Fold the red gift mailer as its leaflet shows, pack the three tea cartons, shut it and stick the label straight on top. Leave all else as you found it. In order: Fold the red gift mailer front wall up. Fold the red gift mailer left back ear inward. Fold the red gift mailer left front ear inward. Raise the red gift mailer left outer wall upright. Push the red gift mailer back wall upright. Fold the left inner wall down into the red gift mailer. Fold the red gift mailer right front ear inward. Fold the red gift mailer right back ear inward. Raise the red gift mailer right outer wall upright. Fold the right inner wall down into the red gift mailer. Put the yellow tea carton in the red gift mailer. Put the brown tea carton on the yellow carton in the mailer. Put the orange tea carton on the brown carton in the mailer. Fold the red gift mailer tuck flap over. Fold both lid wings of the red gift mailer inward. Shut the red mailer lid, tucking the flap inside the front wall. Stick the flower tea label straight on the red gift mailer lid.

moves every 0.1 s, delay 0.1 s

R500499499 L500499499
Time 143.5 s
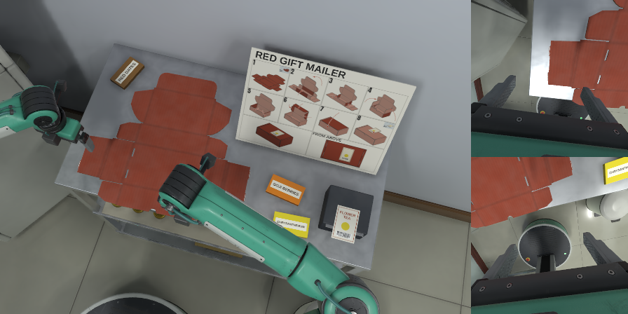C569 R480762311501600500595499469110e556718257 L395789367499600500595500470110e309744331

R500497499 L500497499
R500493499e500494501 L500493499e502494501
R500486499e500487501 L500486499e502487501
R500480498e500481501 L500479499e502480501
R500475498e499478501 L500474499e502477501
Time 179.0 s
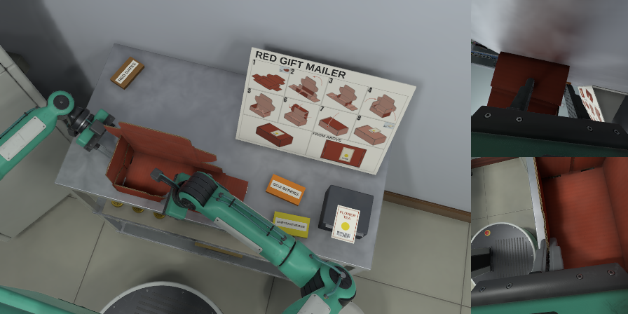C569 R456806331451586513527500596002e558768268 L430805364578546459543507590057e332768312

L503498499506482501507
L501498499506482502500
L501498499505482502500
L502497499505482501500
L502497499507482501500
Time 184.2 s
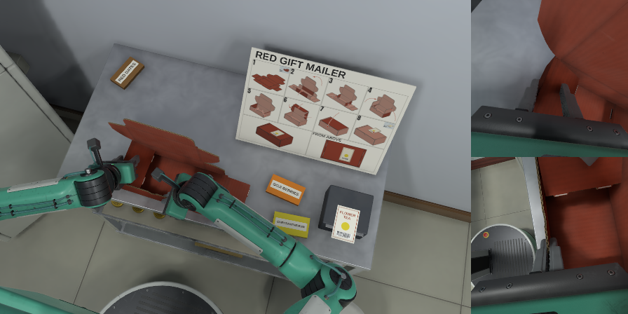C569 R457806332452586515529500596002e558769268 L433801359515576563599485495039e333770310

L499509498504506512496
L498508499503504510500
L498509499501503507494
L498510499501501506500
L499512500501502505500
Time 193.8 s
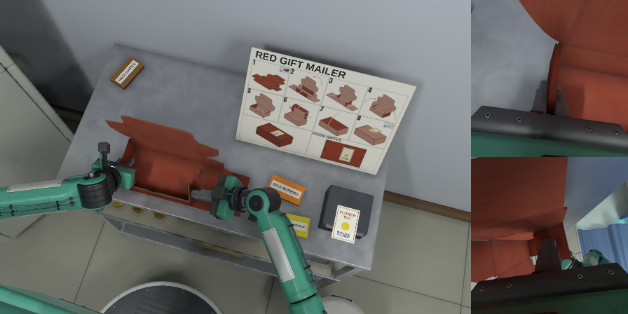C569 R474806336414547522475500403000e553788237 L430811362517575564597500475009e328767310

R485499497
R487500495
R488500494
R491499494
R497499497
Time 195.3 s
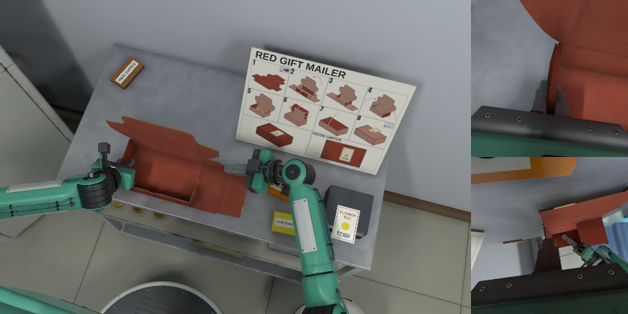C569 R499804358414546522475500403000e555780254 L430811362517575564597500474009e328767310

R475504507
hold
hold
hold
hold
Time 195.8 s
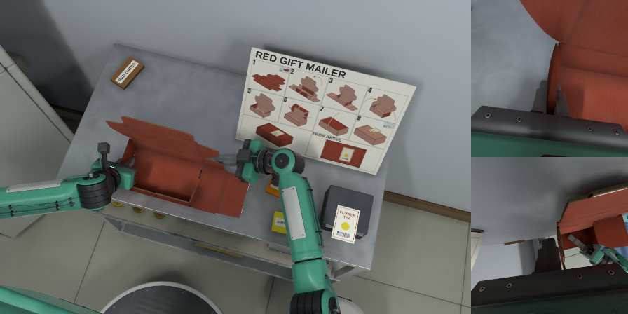C569 R492806361414547522475500403000e552781256 L430810361517575564597500475009e328767310

hold
R497499490
R494500481
R492500476500502500500e508505479 L500499499
R490499477500504500500
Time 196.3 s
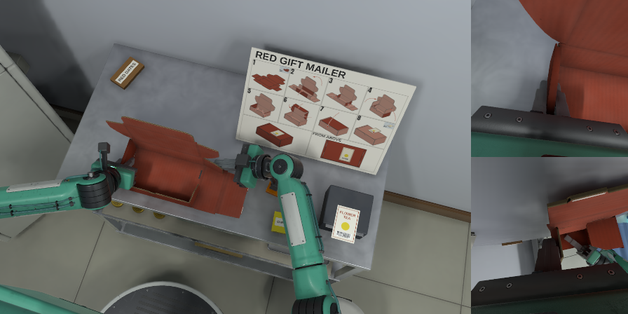C569 R490806356415547524473500404000e554783250 L430811361518575564596500473009e328766310

R485500479500508500500
R480500482500511500500
R476500488500512500500
R475499495500512500500
R478499500500512500500
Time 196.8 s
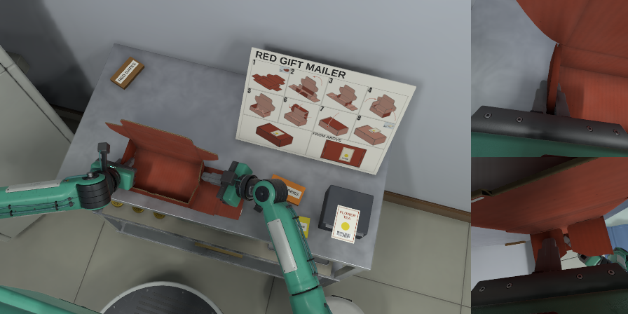C569 R480806349421547539456500410000e553788239 L430810361517575564597500474009e328766310

R482499503500510500500
R486499506500507500500
R488499508500504500500
R491499509
R493499509
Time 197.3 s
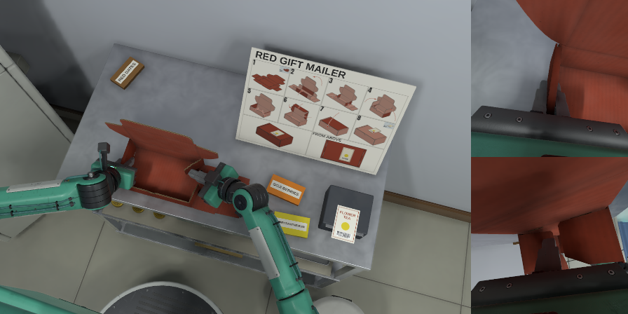C569 R473806352426547548446500416000e548790239 L430811362517575564597500475009e328767310

R495499507
R498499503
R506498492
R515497480500498500500
R527495473500495498500
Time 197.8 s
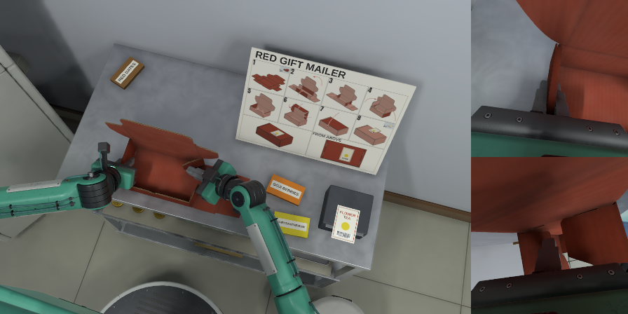C569 R474806351426548547447500415000e549790238 L430811362517575564597500475009e328767310

R536494474499492497500
R542493478498491497500
R544494481498491497500
R545495484499490496500
R546496486499490496500
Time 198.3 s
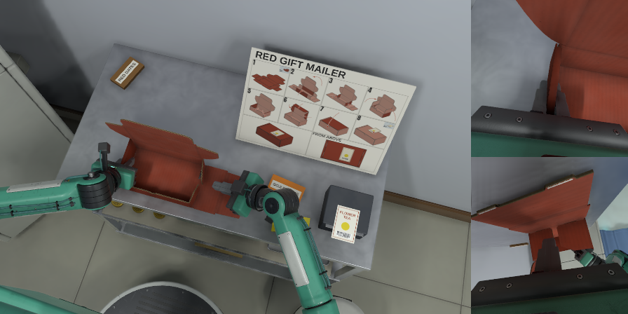C569 R493803341423553536458500409000e561784232 L430811362517575564597500474009e328767310

R545496488498491496500
R543497490498491497500
R536497492498492497500
R526498493499494498500
R514498496
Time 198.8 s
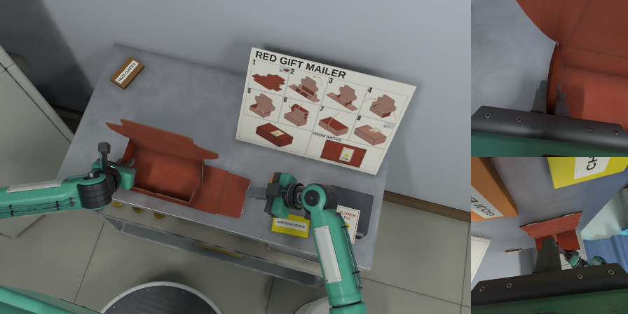C569 R515802336422558522473500404000e572775231 L430811362517575564597500474009e328767310

hold
hold
R499499499
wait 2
R499505500 L499499499499500496500
R498510501 L498499499498500491500e488492497
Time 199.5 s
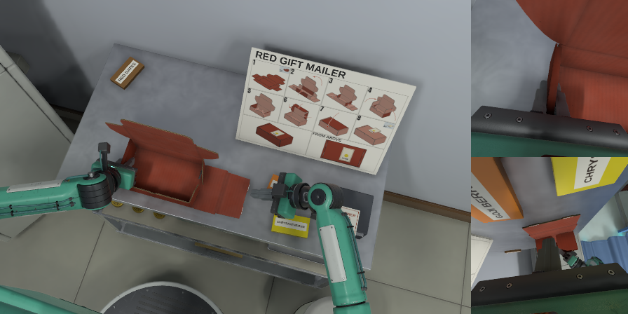C569 R517803335422558521474500403000e573774231 L430811362518575564597498475009e328766310

R497512502 L497498500498500489500
R495511502 L497498500498500490500
R483509505 L499498499498500493500
R470506507
R463503509501500502500 L500499499
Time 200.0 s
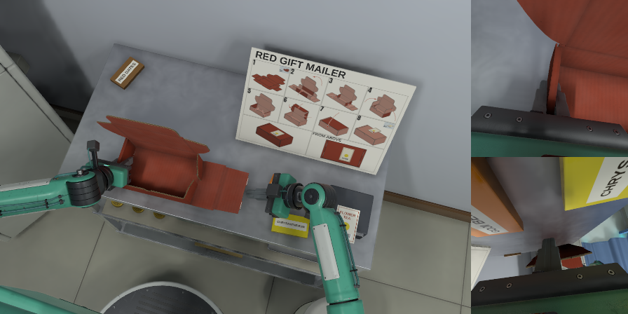C569 R510808338421558521474500403000e569777234 L429810362528574562596484475009e322763308

R462502509501500504500 L499500499501500501500
R464501509501500504500 L500500499501500504500
R469498507 L502500499502500507500
R480492505 L503500499503500510500
R489488502501501499510 L502501499503500511500
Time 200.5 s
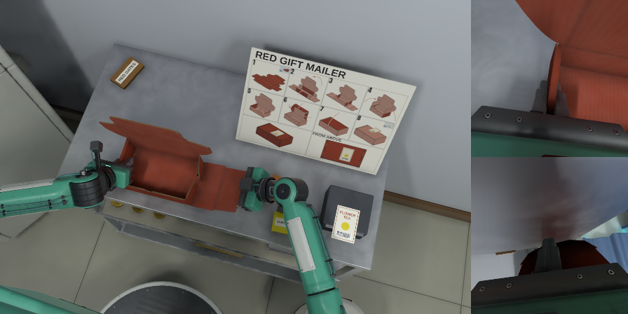C569 R494808342419555521475500403000e561782239 L430811362522574563597493475009e326765309

R489489501507502497508 L502500499
R485491501514503494518e501502493 L500500499501500504500
R484491504518504492500 L499500499
R487490508519504491520
R489489510519504492500
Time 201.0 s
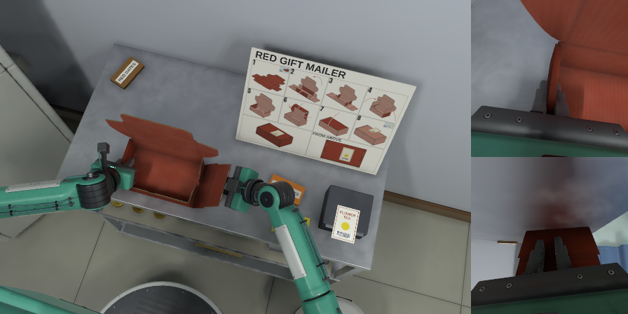C569 R487803344427556538471525408032e561783236 L430811362517575564597499475009e328766310

R490489511518504492514
R490491509518504492500
R491492508517504492500
R494494505511502495500
hold
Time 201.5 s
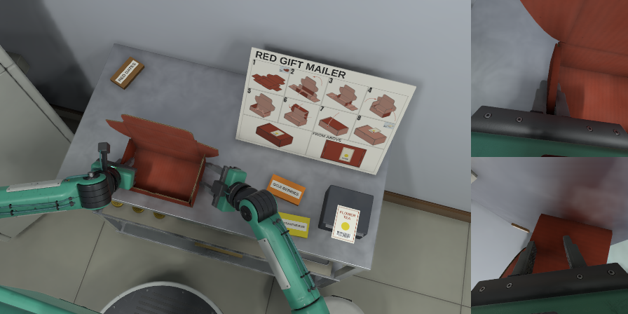C569 R483799349437551558471553421046e558786234 L430811362517575564597500475009e328766311

R499499500501500500500
hold
R499500499501500500500
R499498499506498495500
R498497498512496491500
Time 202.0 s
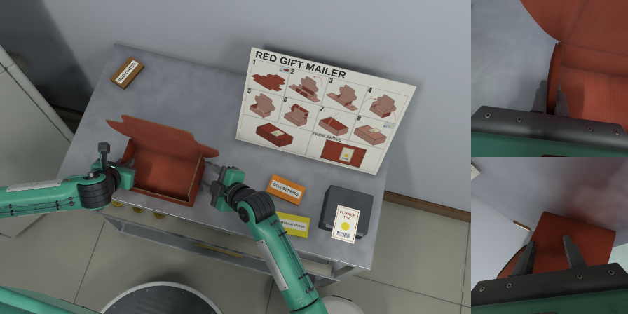C569 R483799349438551560473558423046e558786233 L430811362517575564597500475009e328766311

R497496498515495488500
R497496498515495488500
R497496499515495488500
R496496499515495488500
R496497499510494486500
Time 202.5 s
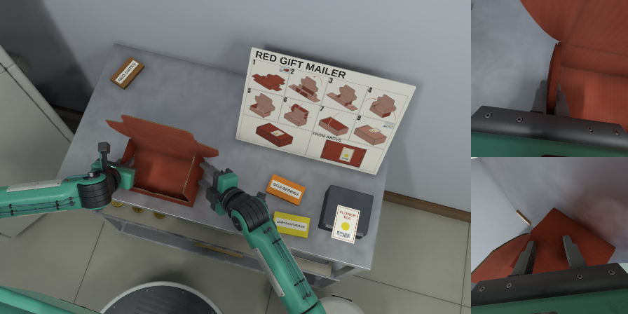C569 R482797349443547568494580440046e559786231 L430811362516575564597500475009e328766311

R496499499504493485500
R496500499501493484500
R496500499501493483497
R495500499501493483500e504490521
R495500499500493483500
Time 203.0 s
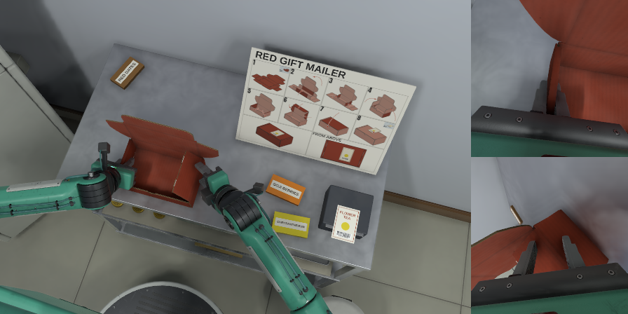C569 R481796349450557565521581445043e560783237 L430811361517575564597500474009e328766311

R495500498500493483500 L501499500501500499500
R494501498500493484500
R495501498500494484500
R496501499499496483500
R497502499498497482500
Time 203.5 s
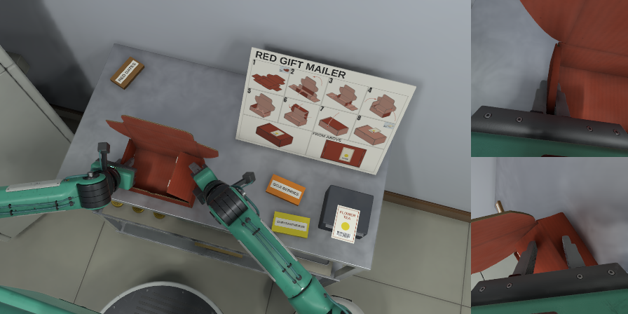C569 R478796348464571561552569450043e560779249 L430811361517575564597500474009e328766311

R497502499498498483500
R497502499498498483500
R497502499498498483500
R497501499499498483500e491492524
R497502499499498483500
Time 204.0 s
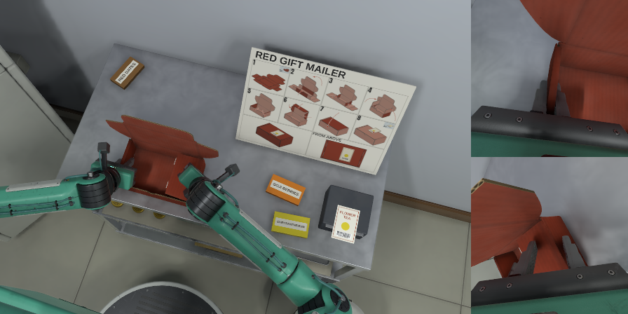C569 R477797349485580558572549451043e556776260 L430811361517575564597500474009e328766311

R498502499500498484500
R499503499502498486500
R499503499503498487500 L501499499
R500504499503498487497
R500503499503498487500
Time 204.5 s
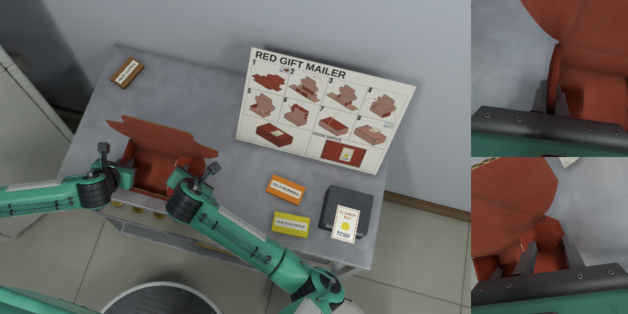C569 R476798349504579561584531455042e552774267 L430811361517575564597500474009e328766311

R500503499503498487500
R500504499500498487500
R500506499498499487500e491494515 L501499500
R500506499497499487500
R501507499496499488492
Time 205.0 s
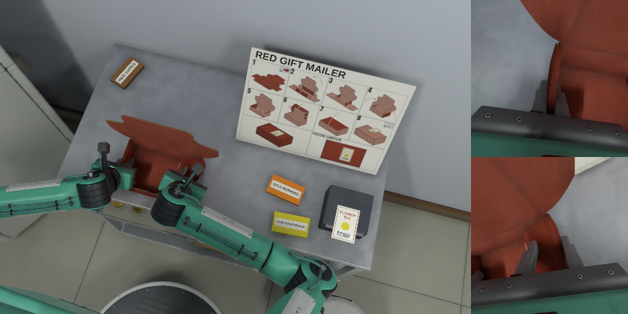C569 R476800349519576563590513458040e549773272 L430811361517575563597500474009e328766311

R502510498496501489500
R502513499497502490500
R501515502498498495500
R501516505500491500504
R501516507501487503500
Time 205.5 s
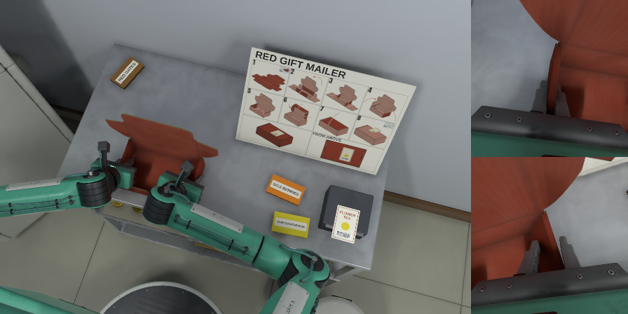C569 R477804349529575560592496460034e545771276 L429811361516576562597500475009e328766311

R503513508501487503484e519494493
R505506504501492502500e515494495
R506501500501497501469e509496497
R506499498
R505499498
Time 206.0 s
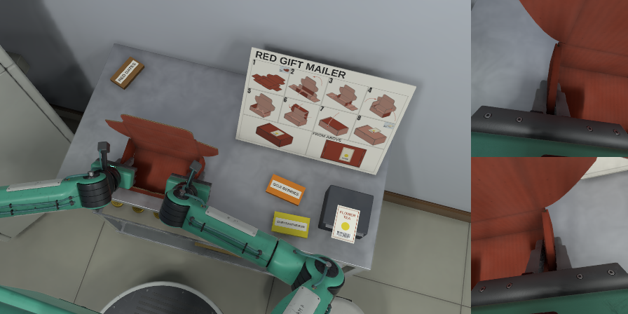C569 R479808351517574565597501474008e553769272 L429811362516575564597500475009e328766311

hold
hold
hold
R500503500499500500506
R500508500
R500513500
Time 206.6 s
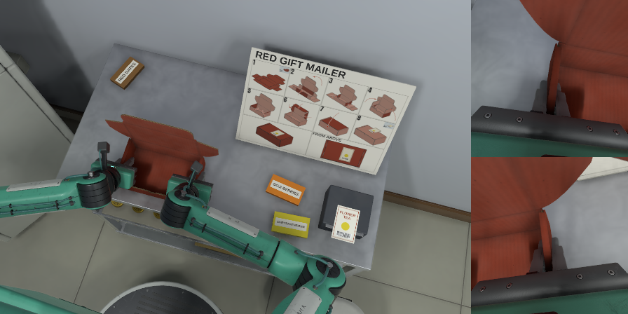C569 R480808351517574565597500475008e553769272 L430811362516576563597500476009e328766311

R500516500500500499510
R502515499499501495504
R505511499498501491509
R506511499499501488500
R506509500500501488500
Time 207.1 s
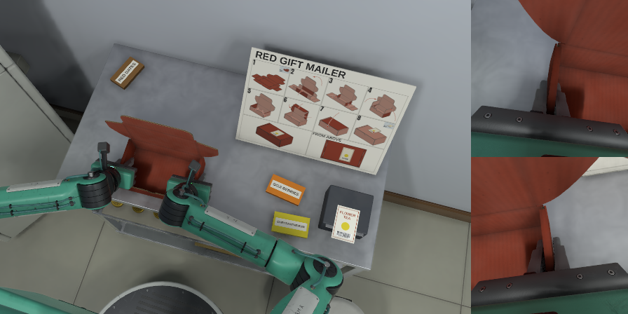C569 R480810351522576561597492475028e550769274 L430811362516576564597500475009e329766311

R504502500501501491500
R503496501e497496506
R502500501
R502506500
R501512499
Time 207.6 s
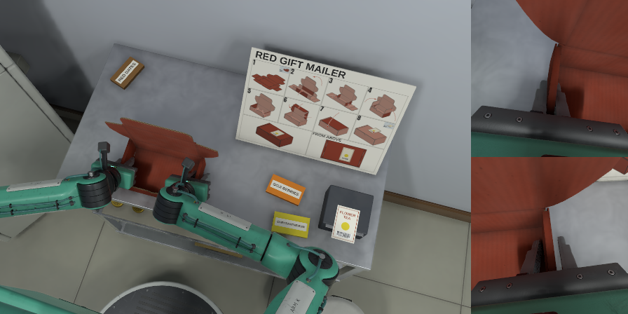C569 R481809351529574561595483475028e549768277 L430811362517575564597500475009e328766311

R501515499
R502515499
hold
hold
hold
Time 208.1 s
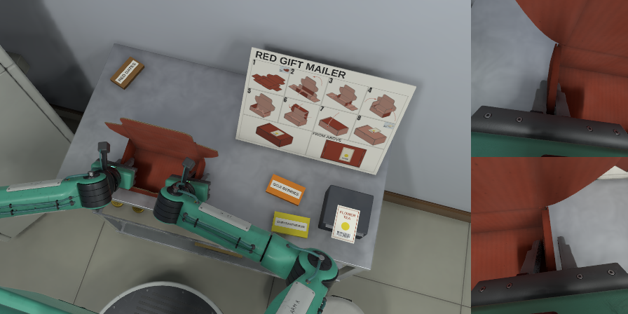C569 R481810351528575559596483476027e549768276 L430811361516576563597500475009e329766311

R502503499 L501498500503501500517
R502495499
R502493499
R501492497 L500497497
R498484492e502495503 L499487492
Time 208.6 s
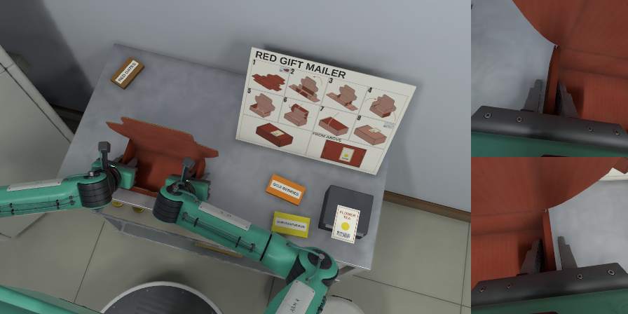C569 R481809351529574560595482475028e549768276 L430811362517575564597500475026e328766311

R497472486e504492505 L497474487
R496459480e504490506 L493461483
R498455475499500500500e505490505 L487455482
R512462473496500502500e516490496 L474461490499501501500
R530476473491501504500e530491484 L461473500497503501500
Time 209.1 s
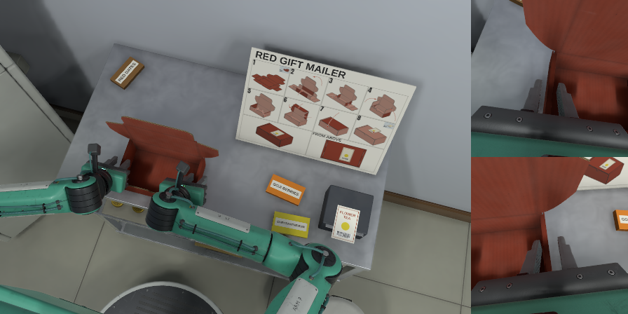C569 R480794343529573561595483475028e551765278 L427797356517574565597500475026e325762312

R543490475487501506500e539490473 L454485510495504502500
R549499477485501507533e543489466 L452493516494505503500
R552503479484501508500e543487462 L454498523493506504500
R551505479484500508540e540486461 L459500529493506504500
R550507480484500508540e537484461 L473502539492506504500
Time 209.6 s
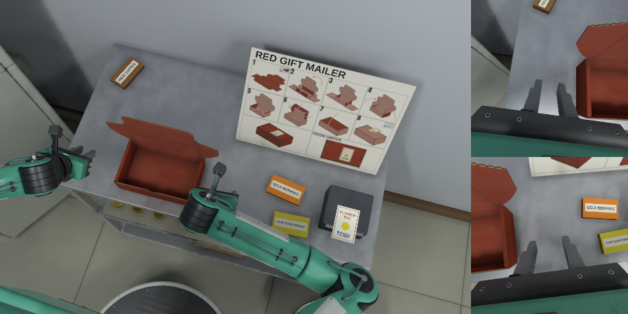C569 R503789330520589541597489478064e574757260 L402789363519581555594502466026e302734304

R550509480484501508538 L488504547492505504500
R551509481484501508500 L501504552493505503500
R550510481484500508500 L508505551493506503517
R549512481485500508500 L510505551493506504500
R546515482486501507500 L511505551493506504534
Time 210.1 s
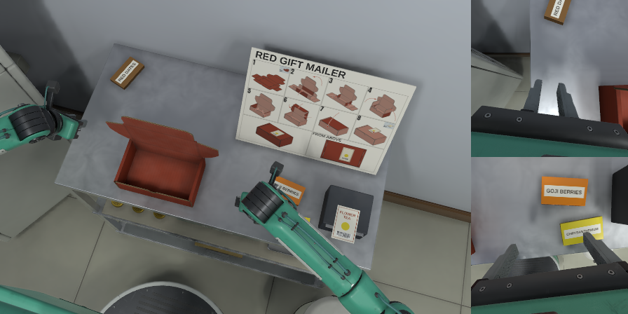C569 R529794320506599513598497480109e588749241 L399792389519590540590501456026e312739316

R538518486490501504500 L514507550494506504500
R528518491494500502500 L518509549494506504540e546509536
R515511495 L522512546493505504540
R505503498 L525513544493505504540
L528515542495504503527
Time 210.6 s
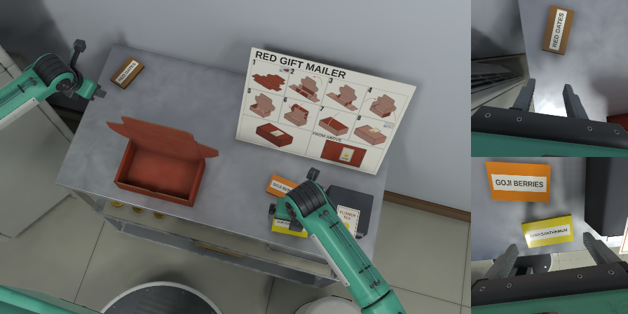C569 R544802316500600500598500480109e591747234 L407796412517595528585501447058e331743330

L528514540497503502500
L523512533
L518509526
L509505514
hold
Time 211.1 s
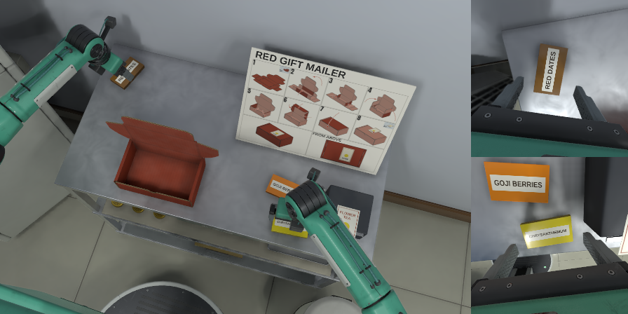C569 R544802316500600500598500480109e591747234 L421804432515597520582499443085e360744343

hold
hold
R497510494 L502511502
R494520490500501501500 L504523505
R495527491 L505528506
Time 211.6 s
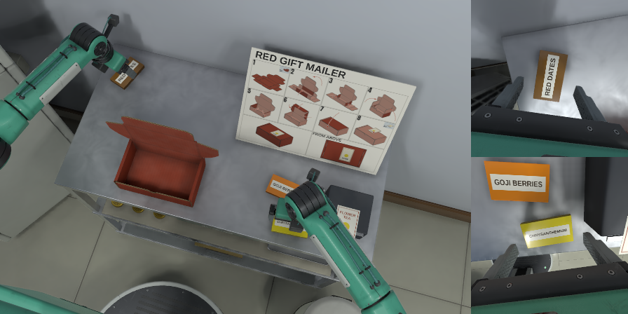C569 R543804314500600500598500480109e591748233 L421807433515597521582500443085e363746343

R498525496500500500500 L503524505
R499516498 L502514502
R499505499
L499499499
R500499499500500500497 L499499499501500500497
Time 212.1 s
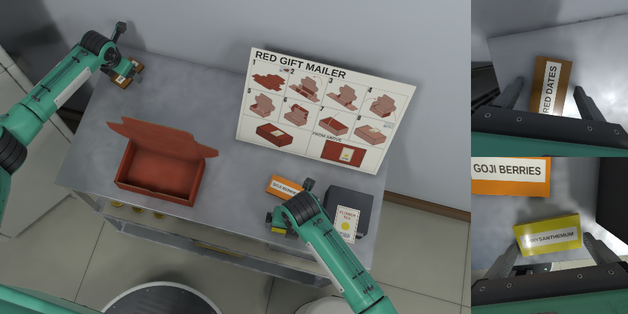C569 R542813313500600500598500480109e589751232 L423816434515597521582500443085e367748343

R500499499500500500496 L499499499500500500496
hold
R500499499500500500497 L499498499500500500497
hold
R499499499500500500497 L499499499500500500497
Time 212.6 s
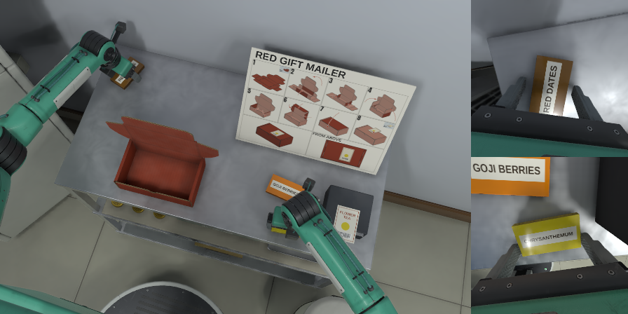C569 R543813313500600500598500480102e590751232 L423816434515597521582500443078e367748343

hold
R499499500500500500497 L500499499500500500497
hold
L500498499501500500497
hold
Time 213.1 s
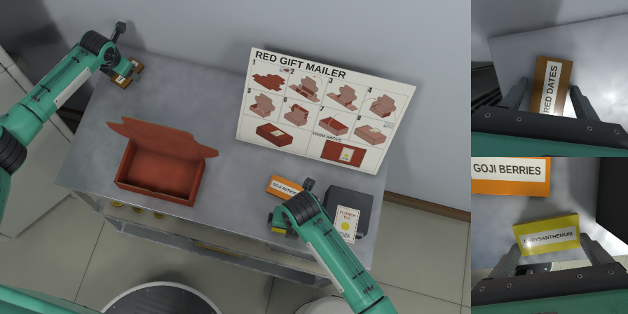C569 R542813313500600500598500480098e589751232 L423816435515597521582500443069e367748343

L499499498500500500497
hold
L499499499500499500497
hold
L500499499500500500497
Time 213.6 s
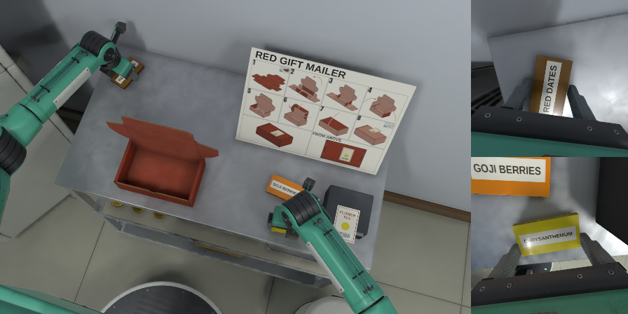C569 R542813313500600500598500480098e589751232 L423816434515597521582500443063e367748343

hold
L499499499500500500497
hold
L499499499500500500497
hold
